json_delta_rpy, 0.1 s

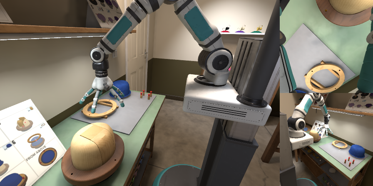R 560 178 994, -5 5 -100, 99 -16 -5, 158, tips 0 -117 127, 113 -36 129, 70 95 129, -70 96 129, -112 -37 129. Base. Camera 167 740 1349, 30 -86 -40, -94 -34 2

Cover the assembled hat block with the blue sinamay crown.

{"arm": {"position": {"x": 9.3, "y": -26.3, "z": -3.0}, "rotation": {"roll": 0.3, "pitch": -0.7, "yaw": -0.2}}}
